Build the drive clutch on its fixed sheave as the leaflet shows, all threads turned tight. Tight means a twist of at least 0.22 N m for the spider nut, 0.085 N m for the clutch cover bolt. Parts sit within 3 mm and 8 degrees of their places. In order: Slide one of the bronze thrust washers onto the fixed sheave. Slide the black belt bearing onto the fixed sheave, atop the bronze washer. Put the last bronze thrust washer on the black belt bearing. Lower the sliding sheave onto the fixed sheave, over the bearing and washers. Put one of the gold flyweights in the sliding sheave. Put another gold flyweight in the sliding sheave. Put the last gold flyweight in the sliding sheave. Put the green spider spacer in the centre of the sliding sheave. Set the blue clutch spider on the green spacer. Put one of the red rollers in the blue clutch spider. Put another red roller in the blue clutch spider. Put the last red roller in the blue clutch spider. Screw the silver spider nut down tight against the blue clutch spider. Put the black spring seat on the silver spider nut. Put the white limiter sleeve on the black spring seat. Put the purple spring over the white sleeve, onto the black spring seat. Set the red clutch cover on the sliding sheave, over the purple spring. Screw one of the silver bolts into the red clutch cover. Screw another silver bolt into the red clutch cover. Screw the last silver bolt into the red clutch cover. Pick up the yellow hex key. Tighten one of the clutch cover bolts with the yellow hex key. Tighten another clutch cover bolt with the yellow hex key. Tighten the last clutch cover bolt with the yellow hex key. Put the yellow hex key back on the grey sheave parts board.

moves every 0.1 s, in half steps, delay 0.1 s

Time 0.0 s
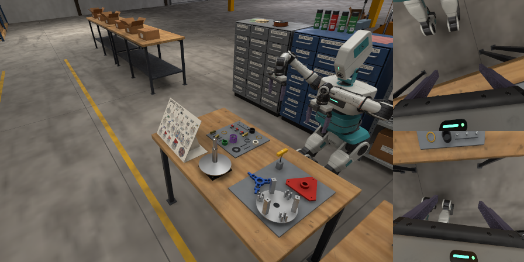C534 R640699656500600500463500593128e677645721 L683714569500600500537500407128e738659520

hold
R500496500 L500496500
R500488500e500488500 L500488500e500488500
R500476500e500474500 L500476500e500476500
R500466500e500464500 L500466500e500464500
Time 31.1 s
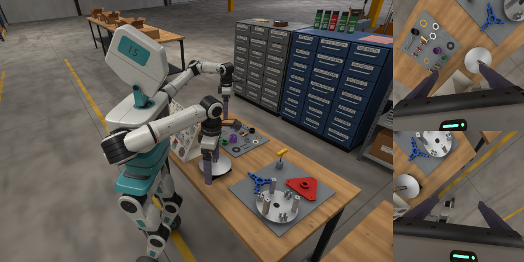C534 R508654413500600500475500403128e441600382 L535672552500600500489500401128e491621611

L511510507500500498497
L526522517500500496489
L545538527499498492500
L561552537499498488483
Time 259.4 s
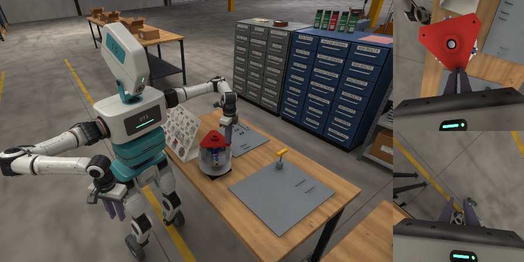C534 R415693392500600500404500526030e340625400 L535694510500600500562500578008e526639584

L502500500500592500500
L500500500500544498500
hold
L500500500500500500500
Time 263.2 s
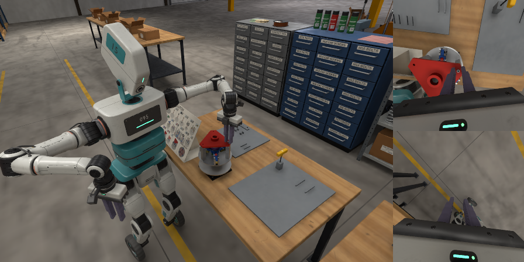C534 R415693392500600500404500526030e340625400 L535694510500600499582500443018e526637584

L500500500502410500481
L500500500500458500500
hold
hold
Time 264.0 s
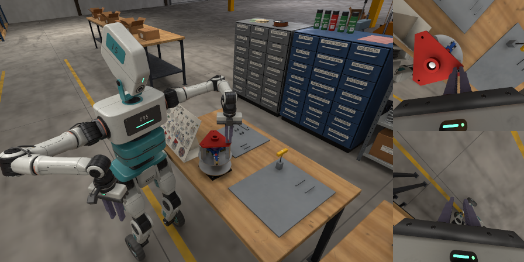C534 R415693392500600500404500526030e340625400 L535694510500600500599500489008e526638584

L502500500500606500500
L502500500500616500500
L502500498500618500500
L502500498500618500500
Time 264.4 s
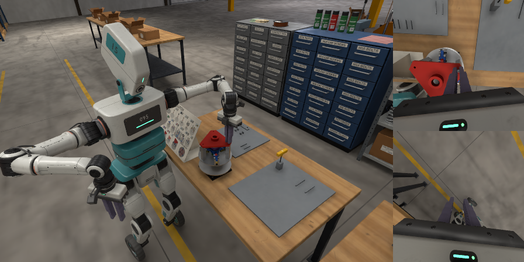C534 R415693392500600500404500526030e340625400 L535694510499600500562500422008e526637584

L502500498498618498500
L500500500498616500500e498496502
L500500500500616500500
L500500498500618500500
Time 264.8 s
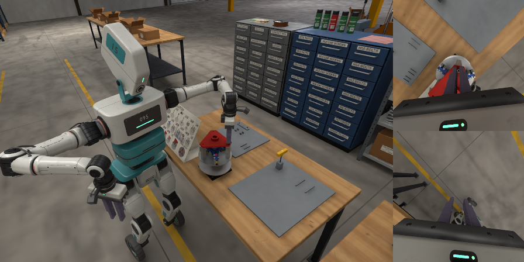C534 R415693392500600500404500526030e340625400 L535694510499600500478500402007e526638584

L500500498498618500500
L500500498498616500500
L500500500498616500500
L500500500500618500500e500498500
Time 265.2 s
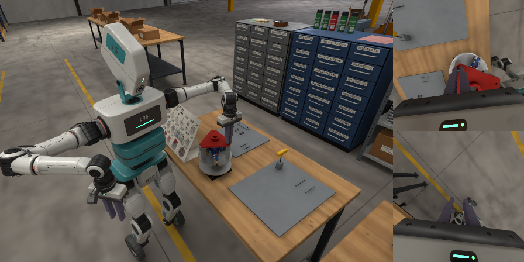C534 R415693392500600500404500526030e340625400 L535694510499600500410499456007e526639583

L500500500500618498500
L500500500500618498500
L500500500500618500500
L500500500500616500500e500496498
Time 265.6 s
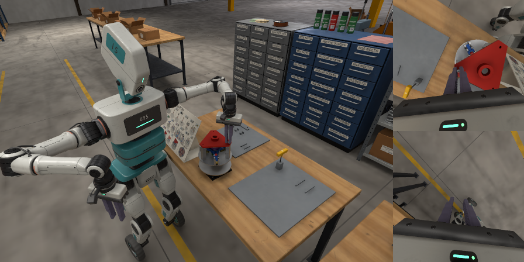C534 R415693392500600500404500526030e340625400 L535694510500600500410500544007e526639583

L500500500500616500500
L500500500500618500500
L500500500500618500500
L500500502500616500500
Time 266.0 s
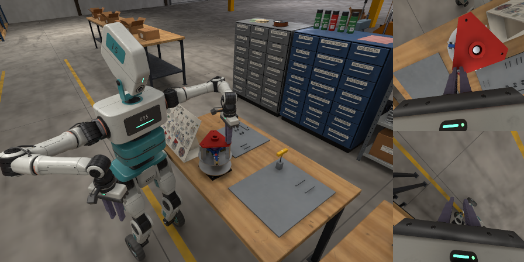C534 R415693392500600500404500526030e340625400 L535694510500600500478500597007e526639583

L500500502500616500500
L500500500500618500500e498496504
L502500500500618500500
L502500500500618500500
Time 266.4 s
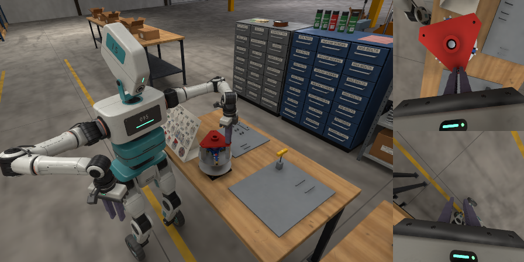C534 R415693392500600500404500526030e340625400 L535694510500600500562500578007e526639584

L502500500500590500500
L500500500500542500500
hold
hold
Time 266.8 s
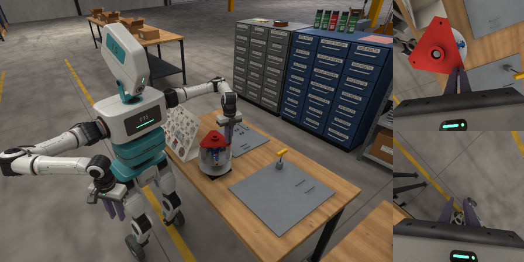C534 R415693392500600500404500526030e340625400 L535694510500600500593500537007e526640583

L500500500500500500510
hold
hold
hold
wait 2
